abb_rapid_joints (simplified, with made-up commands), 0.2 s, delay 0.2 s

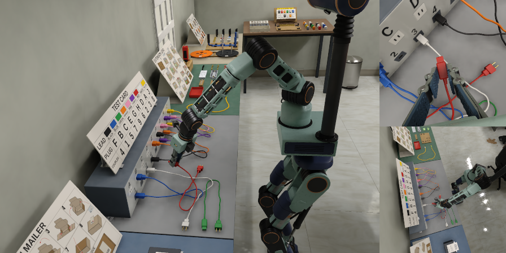R joints -54 44 -29 101 -10 29 77, 560 194 122, 37 -26 -89, -57 -82 1, 20. Torso joints 388. Base. Camera 260 1380 968, 16 -86 -48, -99 -15 -7
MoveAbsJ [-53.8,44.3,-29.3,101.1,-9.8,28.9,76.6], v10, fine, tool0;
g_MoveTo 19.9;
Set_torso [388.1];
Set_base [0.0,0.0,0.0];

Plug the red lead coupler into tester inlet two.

MoveAbsJ [-42.4,47.7,-17.2,96.8,-17.1,15.5,55.0], v300, fine, tool0;
g_MoveTo 0.0;
Set_base [-0.1,0.0,0.0];
